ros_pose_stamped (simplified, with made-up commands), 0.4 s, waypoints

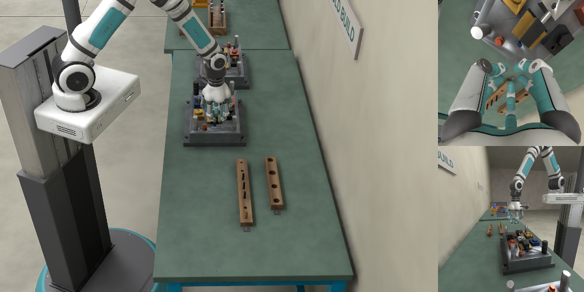R 395 365 1003, 3 3 -100, 98 18 3, 27, tips 0 -21 146, 21 -7 146, 12 17 147, -13 18 147, -21 -6 146. Base. Camera 1019 -1078 2164, -30 71 -64, 92 40 1
pose: {position: {x: 0.3952, y: 0.3646, z: 1.0031}, orientation: {x: 0.641, y: 0.767, z: 0.019, w: 0.002}}
gripper: {position: 0.0272}
thumb: {thumb_x: 0.0000, thumb_y: -0.0214, thumb_z: 0.1464}
index: {index_x: 0.0208, index_y: -0.0069, index_z: 0.1462}
middle: {middle_x: 0.0124, middle_y: 0.0174, middle_z: 0.1467}
ring: {ring_x: -0.0130, ring_y: 0.0178, ring_z: 0.1467}
little: {little_x: -0.0206, little_y: -0.0064, little_z: 0.1464}
base: {forward: 0.0000, left: 0.0000, turn_left: 0.000}

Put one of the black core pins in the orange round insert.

pose: {position: {x: 0.5024, y: 0.2667, z: 1.0032}, orientation: {x: 0.641, y: 0.768, z: 0.008, w: 0.002}}
gripper: {position: 0.0276}
thumb: {thumb_x: 0.0000, thumb_y: -0.0215, thumb_z: 0.1463}
index: {index_x: 0.0205, index_y: -0.0070, index_z: 0.1460}
middle: {middle_x: 0.0124, middle_y: 0.0172, middle_z: 0.1468}
ring: {ring_x: -0.0133, ring_y: 0.0185, ring_z: 0.1462}
little: {little_x: -0.0212, little_y: -0.0067, little_z: 0.1460}
